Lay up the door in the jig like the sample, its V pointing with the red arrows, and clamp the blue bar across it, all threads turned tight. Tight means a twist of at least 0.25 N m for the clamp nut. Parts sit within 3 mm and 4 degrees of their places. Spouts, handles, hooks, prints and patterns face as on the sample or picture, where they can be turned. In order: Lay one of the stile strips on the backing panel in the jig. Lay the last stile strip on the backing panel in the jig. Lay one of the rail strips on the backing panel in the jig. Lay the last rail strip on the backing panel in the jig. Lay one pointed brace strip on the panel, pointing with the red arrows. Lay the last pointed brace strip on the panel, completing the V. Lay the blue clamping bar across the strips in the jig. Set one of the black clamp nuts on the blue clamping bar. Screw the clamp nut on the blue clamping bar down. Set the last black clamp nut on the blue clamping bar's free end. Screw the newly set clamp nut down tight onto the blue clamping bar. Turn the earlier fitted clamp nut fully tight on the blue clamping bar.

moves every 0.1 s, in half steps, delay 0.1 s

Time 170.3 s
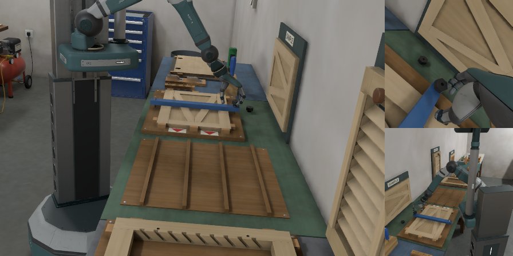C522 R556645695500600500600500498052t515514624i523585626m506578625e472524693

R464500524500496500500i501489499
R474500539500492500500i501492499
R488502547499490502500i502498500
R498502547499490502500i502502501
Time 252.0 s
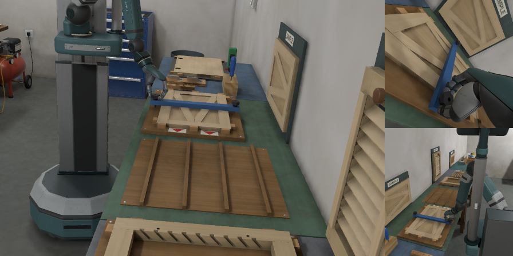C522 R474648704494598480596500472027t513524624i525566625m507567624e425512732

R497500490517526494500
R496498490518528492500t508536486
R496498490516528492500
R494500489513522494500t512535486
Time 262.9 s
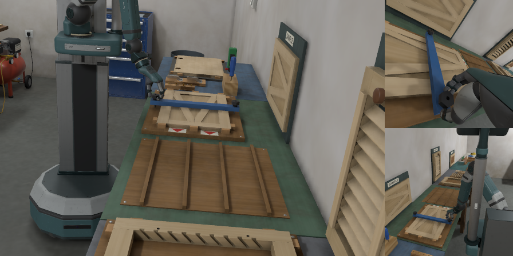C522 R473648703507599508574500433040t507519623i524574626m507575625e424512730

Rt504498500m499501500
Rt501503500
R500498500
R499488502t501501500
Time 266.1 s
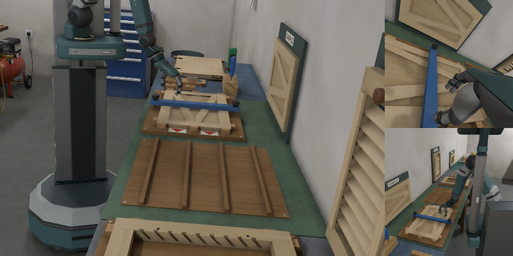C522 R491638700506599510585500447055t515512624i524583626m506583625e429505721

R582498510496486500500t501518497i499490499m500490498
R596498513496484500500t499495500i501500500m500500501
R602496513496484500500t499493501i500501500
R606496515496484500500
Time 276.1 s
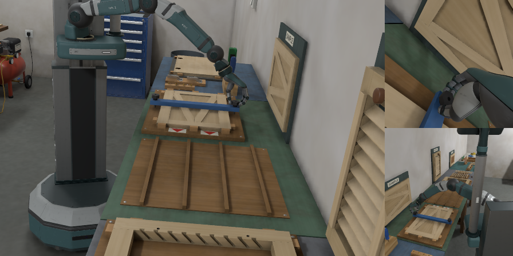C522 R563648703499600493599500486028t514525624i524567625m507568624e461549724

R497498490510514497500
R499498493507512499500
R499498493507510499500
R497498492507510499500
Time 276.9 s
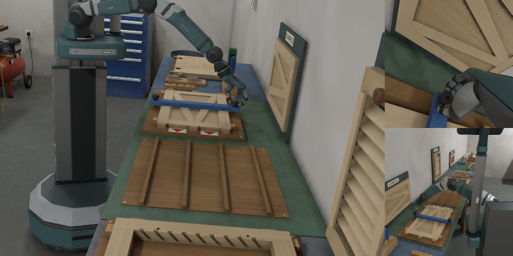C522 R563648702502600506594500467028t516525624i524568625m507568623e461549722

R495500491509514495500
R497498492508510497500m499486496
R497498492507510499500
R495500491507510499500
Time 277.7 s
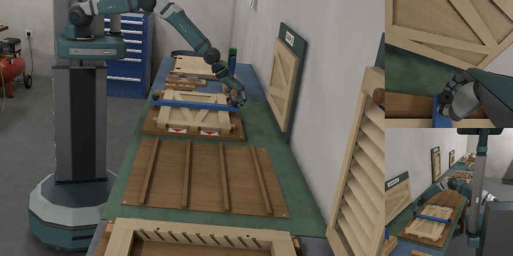C522 R563648702511598518587500450028t517525624i524568625m506568624e460547722

R491500490517524490500t500535486
R491500490512518492500
R491498490509512495500
R493498491506510496500
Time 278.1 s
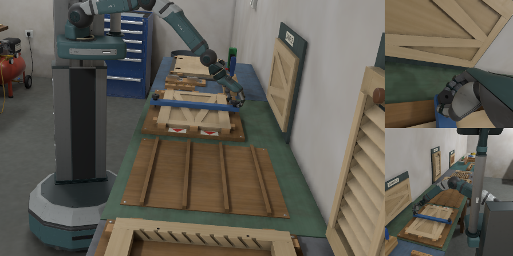C522 R563648702520595525579499439028t517525624i524568625m506568624e459546721

R492498493506508496500
R490498492506508496500
R491498490506508496500
hold
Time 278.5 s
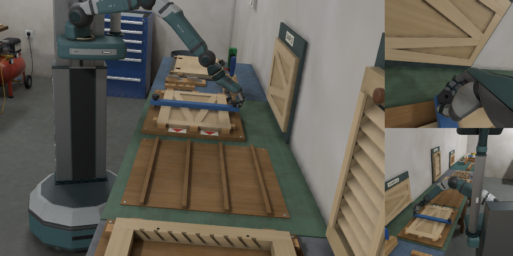C522 R563648702524593527576500435028t517525624i524569625m506568624e459545721

hold
R499498497500500500500
hold
R497498497t499535486
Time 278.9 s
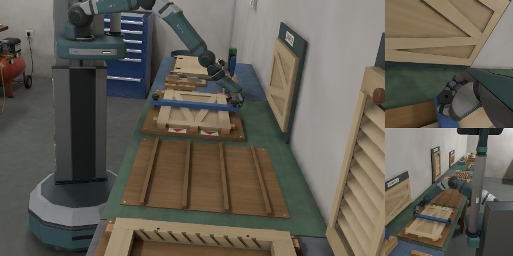C522 R563648702524593528576500435028t517525624i524568625m506568624e459545721

hold
R498500499500500500500
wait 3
Rt499533487i498482494m500487496
Rt499517496i499491498m500493499
Rt500499500i500501500m500500501
R498500499t500498500i499503500m500502500
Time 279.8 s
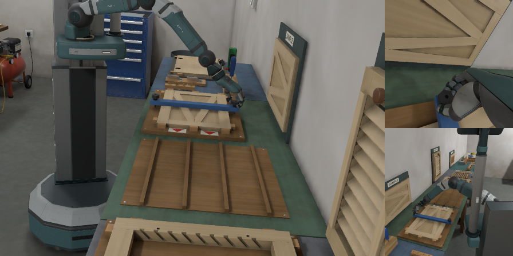C522 R563648702524593527576500435028t517525624i524568625m506568624e459545721

Rt500496500i499505500m500504500
Rt499491500i499508500m500510500
Rt498492499i500508499
Rt498496500i500503500m500504500
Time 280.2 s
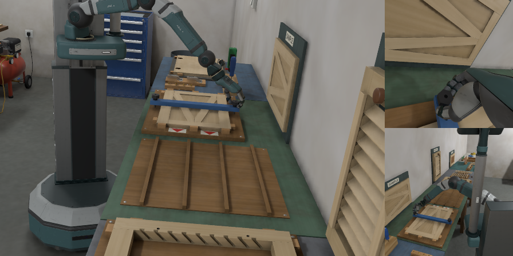C522 R563648701524593528576500435038t517520624i524574626m506573625e459545721

Rt499500500
R499498497
R494498493496498500500
R494498493490490503500t500501500
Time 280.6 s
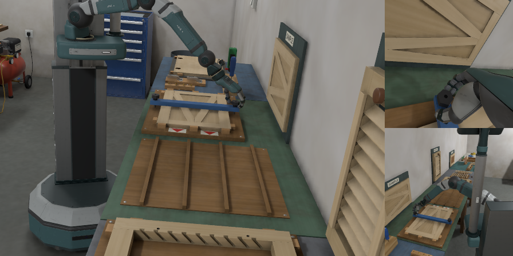C522 R562648701524593527576500435046t515516624i524577626m506577625e459545721

R500498500485482505500
R503498503483478506500
R502498505480474507500
R502498505478472506500
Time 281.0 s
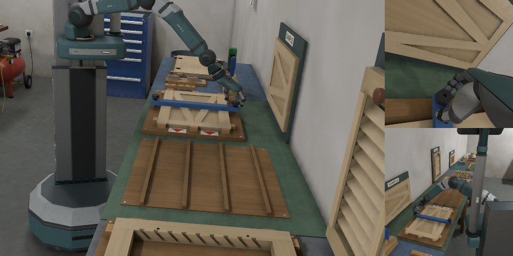C522 R562648701517597519584496446045t515517624i523577626m506577625e459545721

R502500505478472506500
R504500506478474506500
R504500506478474506500
R502500505478474506500
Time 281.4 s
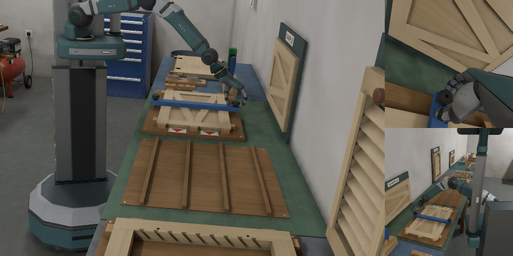C522 R563648701510599505594492466045t515517624i523577626m506577625e460546722

R502500505478474506500
R502498505478472506500
R501500507478472506500
R501500507480474507500
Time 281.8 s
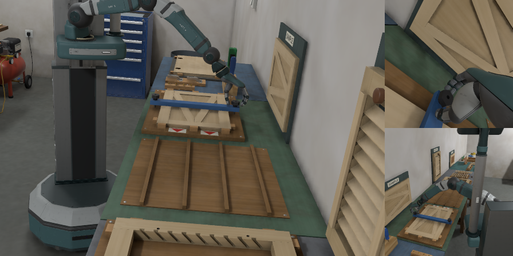C522 R563648702506599490599493488045t515517624i523577626m506577625e460547723

R502500505481474505500
R502498505479474504500
R500500504481474505500
R500500504485480505500
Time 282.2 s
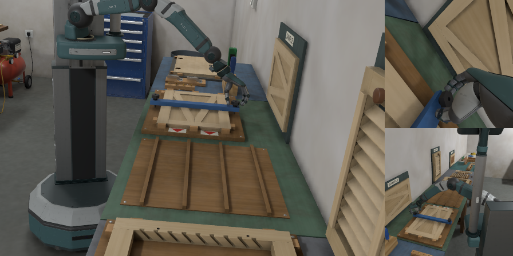C522 R563648703505597476600497509045t515517624i523577626m506577625e461547724

R499500502490488503500
R499500502496494500500
hold
hold
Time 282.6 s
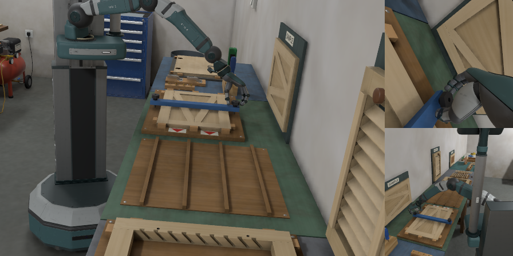C522 R563648703506595470598500517045t515517624i523577626m506577625e461547725

R500500500500500500500t500507500i500492500m500494500
Rt500512500i500488500m500489500
Ri500487499m501489500
Rt499500500i500494499m501491500
Rt500502499i500498499m500501500
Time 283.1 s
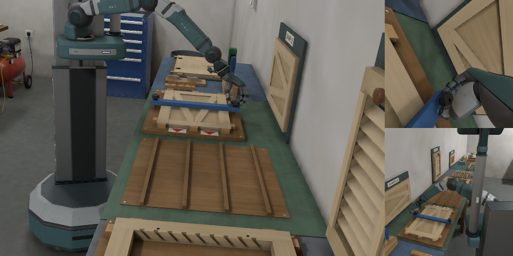C522 R563648703506595470598500517031t515523625i524568626m506569625e461547725

Rt501517496i499491498m499495498
Rt503532490i498486496m499489495
Rt504538486i497481494m499484493
R500500500i497480493
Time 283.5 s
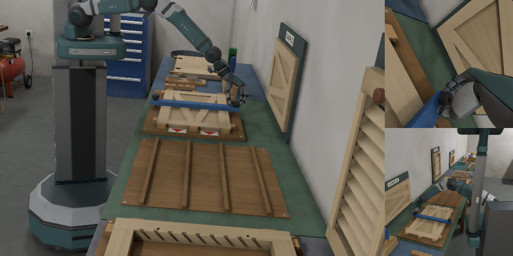C522 R563648703506595470599499517029t516524624i524568626m506568625e461547725

Rt503537485i498479493m499483493
Ri498480493
Rm500483493
hold
R501500498502502501500
R501498496508510501500t503536486i497481494
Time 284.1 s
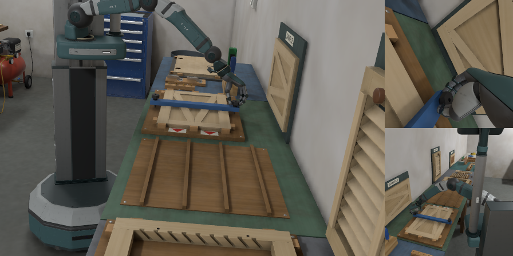C522 R563648703506595470599500517027t516525624i524566625m506567625e461547725

R502498494514518502500
R502498494516522502500t503534487i497483494m500484493
R501498492517522500500t504533488m500485494
R501498492517524500500t505532489i497485495
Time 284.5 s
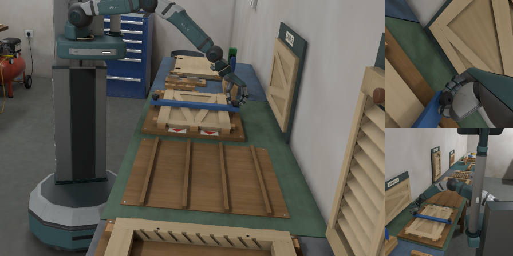C522 R563648703501598480600500504027t514524624i525565625m507567625e461548725

R500498489520526499500t505531489m499486495
R498498488520528499500t506530489i497486495
R498498488519528497500
R496500488519528497500t506530490
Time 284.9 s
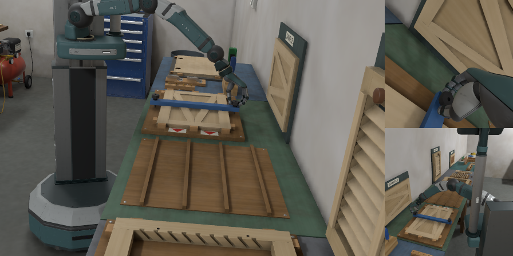C522 R564648703499600494599500486027t514524624i525565626m507567625e461549724

R496498488519528497500t506531489i497485495
R494500487519528495500t506532489i497484495
R494500489517528494500
R494500489518528492500
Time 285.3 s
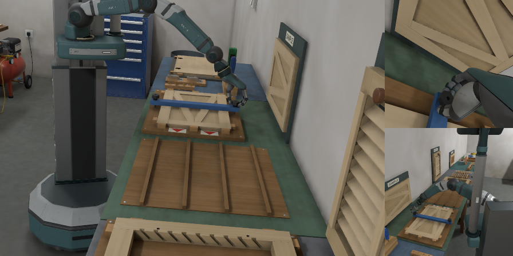C522 R563648702503600507594500466027t516524624i525566626m507567624e461549722

R492500488518526492500
R492500488516526492500
R492500488516526492500
R489500489517526490500
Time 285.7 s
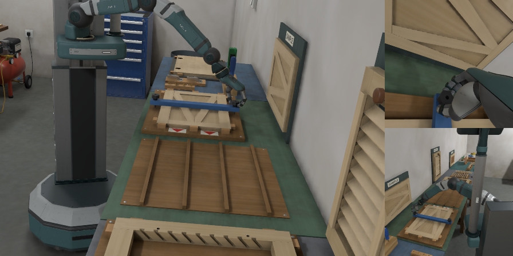C522 R563648702511598518587499450027t517524625i526566626m507567624e460547722

R489500489515522491500t503530489i496483494
R491500490511516494500
R491500490509512495500
R490498492506510496500
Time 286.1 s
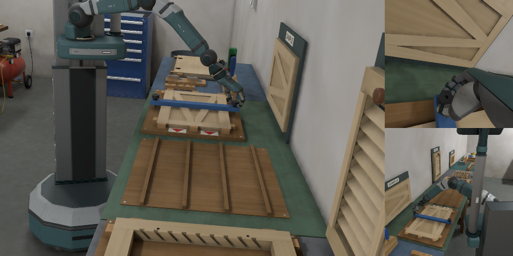C522 R563648701520595525579500439027t517524624i526567626m507567624e459546721

R490498492506510496500
R490498492506510496500
R490498492506508496500
hold
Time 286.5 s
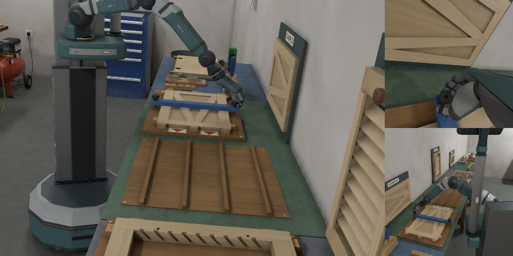C522 R563648701524593527576500435027t518525624i526567626m507567624e459545721

hold
R498498499500500500500
Rt501530489i496481493
hold
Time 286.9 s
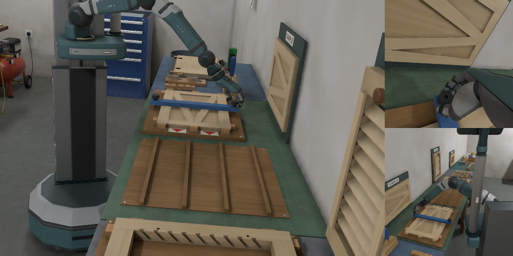C522 R563648702524593527576499435027t518525624i525567626m507567624e459545721

hold
R498498499500500500500
hold
hold
hold
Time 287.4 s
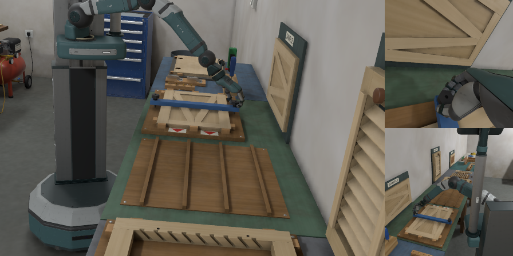C522 R563648702524593527576500435027t517524624i525566626m507567624e459545721

R498498499500500500500
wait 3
Rt501531489i496482494m499487496
Rt500516496i498491497m500494498
Rt501500500i501500500m500499500
Rt500498500i500502500m500502500
Rt500496500i500504500m500504500
R499500502t499491499i500511499m500510500
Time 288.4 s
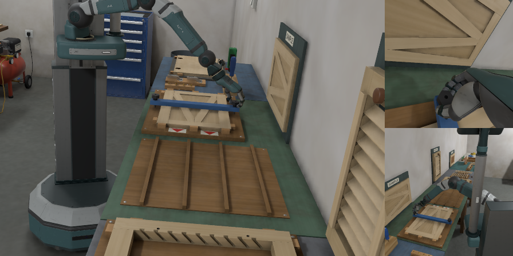C522 R563648701524593527576500435032t518522625i526569626m506569625e459545721

Rt498492499i499511499m500511500
Rt498496500i499506500m500505501
Rt499501500
R496500499i499498500
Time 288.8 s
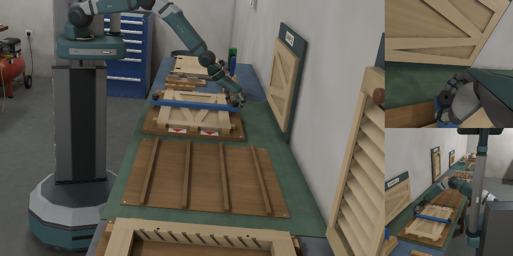C522 R563648702524593527576500435049t516515624i525579626m507579625e459545721

R494498493497498501500m500499500
R494498493493492501500t499501500
R498498499486484503500
R501498503483478506500
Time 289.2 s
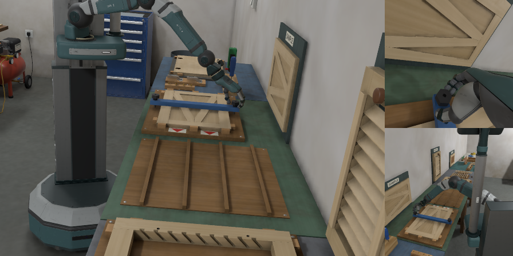C522 R562648701522594524579498438045t515517624i524577625m506577625e459545721

R503498503480474507500
R504498506478472506500
R504500506478472506500
R502500505478474506500
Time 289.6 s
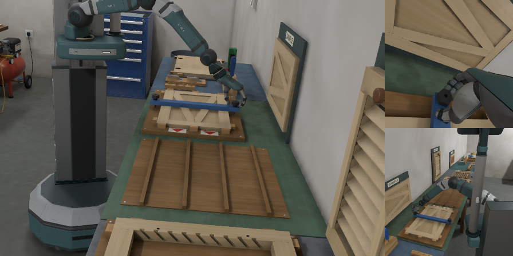C522 R562648701514598512589493456045t515517624i524577625m506577625e459545722

R502500505480474507500
R502498505480472507500
R502500505478472506500
R502500505478472506500
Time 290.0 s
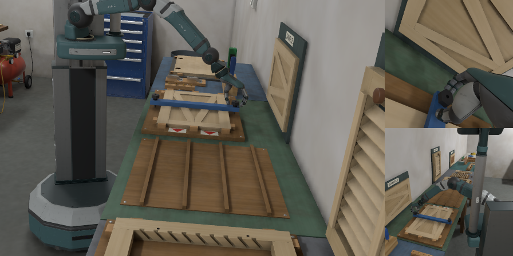C522 R563647702507600498597492476045t515517624i524577625m506577625e460546723

R501500507478472506500
R501498507479474504500
R502500505481474505500
R502500505480474507500
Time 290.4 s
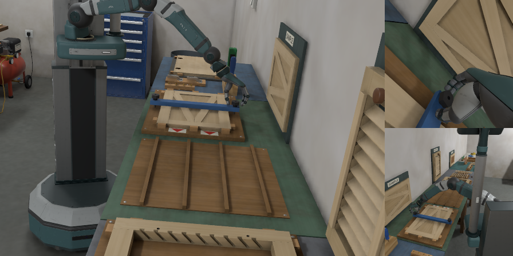C522 R563648702505598483600494498045t515517624i524577625m506577625e460547724

R502500505481474505500
R500500504483480504500
R499500502490486503500
R499500502495492502500
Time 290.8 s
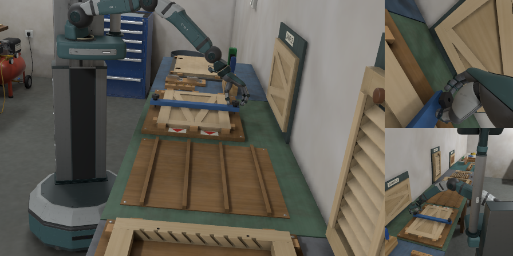C522 R563648703505596471599499515045t515517624i524577625m506577625e461547725

hold
hold
Rt500505500i500494500m500494500
Rt500511500i500488500m500488500
Rt500511500i500488500m500488500
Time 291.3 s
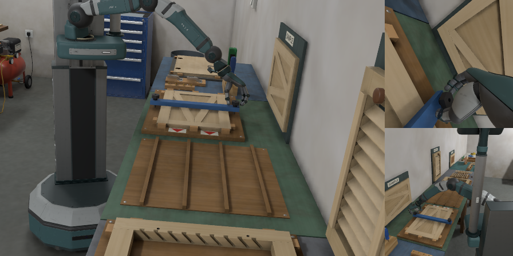C522 R563648703505595470598500518043t515518624i524576625m506576625e461547725

Rt500504500i500494500m500495500
Rt500501499i500498499
Rt501515497i499492498m500493497
Rt503529491i498486495m499486494
Rt504538486i497480494m499482492
Ri497480493
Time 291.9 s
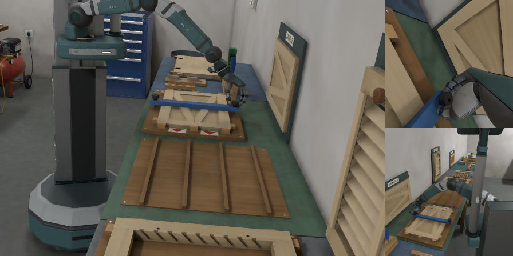C522 R563648703505595470598500517029t516524624i524568626m506567625e461547725

Ri497479492m499482492
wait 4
R501498498
R499498497
hold
hold
R501498496506508500500
R501496492514518502500
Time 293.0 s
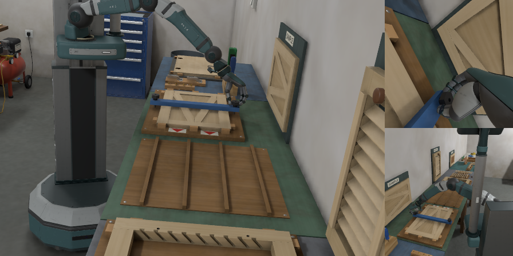C522 R563648703505595470598500517028t516524624i524568626m506567625e461547725

R501496492519524501500t503537485i497479493
R500496489519524501500
R500496489518526499500i497483494
R499498487518526499500t506536486i497483494
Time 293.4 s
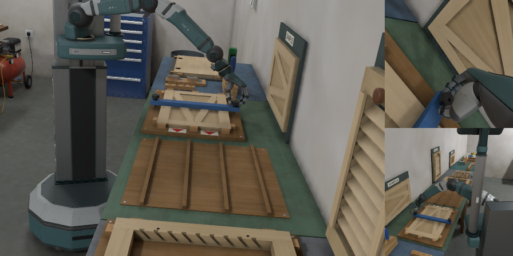C522 R563648703500598481600500503027t513524624i524565625m506568625e461549724

R499498487513520499500t507535486m499482493
R498498488509514499500t507534487i497484495m499483494
R498498488507512499500t507533488i497485495
R498498488507510499500
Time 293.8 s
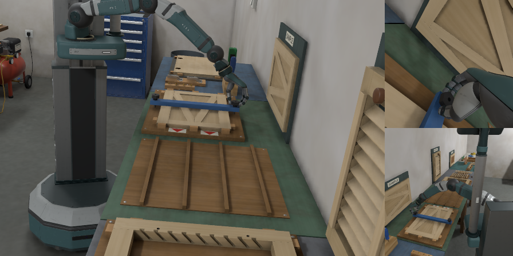C522 R564648703499600491599500489027t512524624i524565625m506567625e461549724

R498498488506510500500t507532488m499484494
R496498488509512499500t507531489
R496498488512518496500
R497498486517524496500
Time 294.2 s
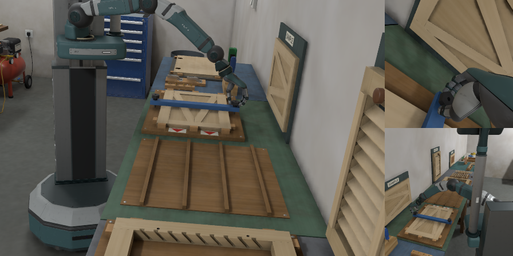C522 R563648703499600496598500482027t513524624i524566625m506567625e461549723

R494498487514520497500
R494498487510514497500i497485495m499485495
R496498488507512499500
R496498490507512499500
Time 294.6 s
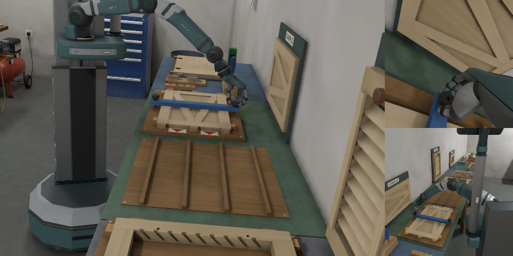C522 R563648702502600504595500470027t514524624i524566626m506567625e461549723

R494498489508512497500
R494498487508512497500
R496498490507510499500
R496498490505510498500
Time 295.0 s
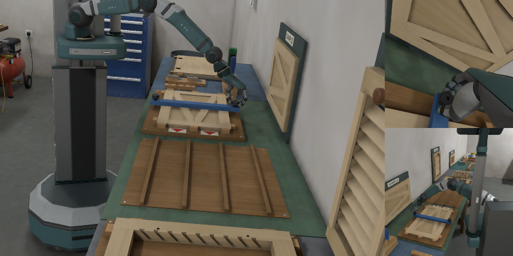C522 R563648702504600509593500463027t514524624i524566626m506568625e461548722

R494498489506510496500
R494498489508510497500
R494498489507512499500
R494498489508512497500
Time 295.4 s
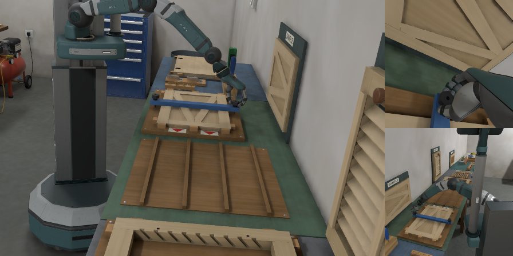C522 R563648702506599512591499458027t514524624i524566626m506568625e460548722

R492500488511518494500
R490500487514522493500
R490500487513518494500
R492500488510514497500t507531489i497483494
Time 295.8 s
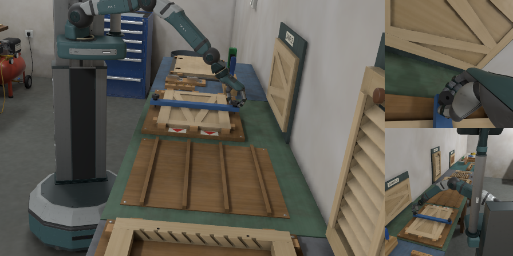C522 R563648702512598519586499449027t514524624i525566626m506568625e460547722

R492500488508512497500
R490500487506510496500
R490498487506510496500
R489498489506510496500
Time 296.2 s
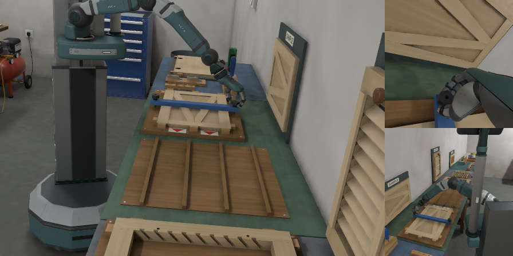C522 R563648702516596522582499443027t516524624i525566626m506568625e460546721

R489498489506510496500
R492498488506510496500
R492498488506510496500
R489498489506510496500
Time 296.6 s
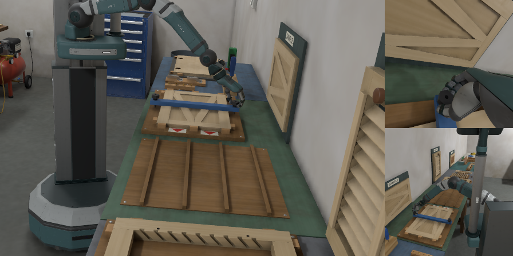C522 R563648702520595525579499439027t516525624i526567626m506568625e459546721

R489498489506510496500
R489498489505508498500i495481493m499484494
R489498489505506498500
hold
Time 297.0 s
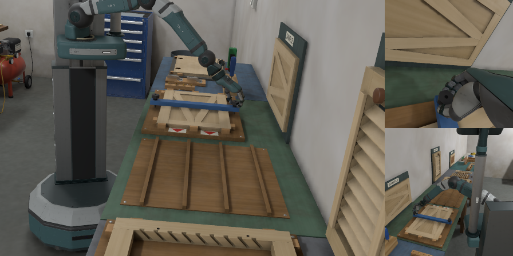C522 R563648702524593527576499435028t516525624i526567626m506568625e459545721

hold
R496498499500500500500
hold
hold
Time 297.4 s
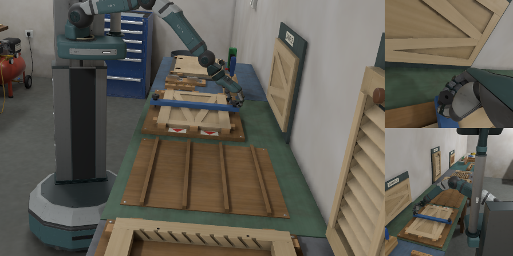C522 R563648702524593527576499435028t515525624i524567626m506568625e459545721

hold
R498498499500500500500
hold
hold
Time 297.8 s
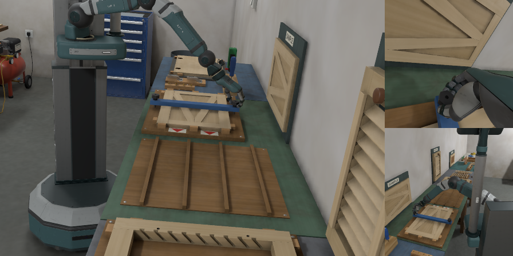C522 R563648702524593527577499436027t515525624i524567626m505568625e459545721

hold
R498498499500500500500
hold
hold
hold
